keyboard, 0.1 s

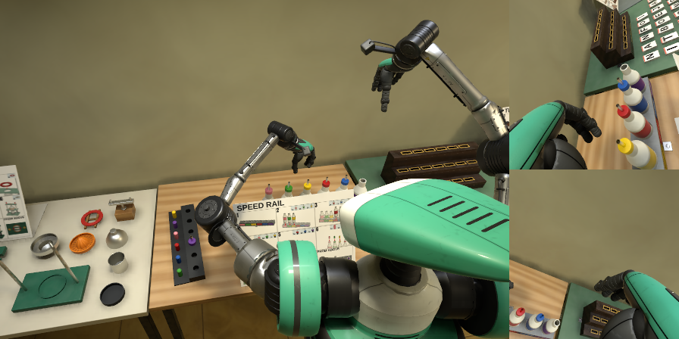R 351 444 814, 0 100 0, 10 0 99, 96, tips 15 -12 123, 21 106 124, 4 106 125, -13 107 122, -28 104 102. L 169 763 884, 0 100 1, -79 1 -62, 44, tips 15 -17 125, 23 -76 126, 7 -77 126, -10 -41 65, -22 -40 58. Base. Camera 1049, 0 66 75, 100 0 0

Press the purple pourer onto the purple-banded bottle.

L> a23 f2 s3 e1
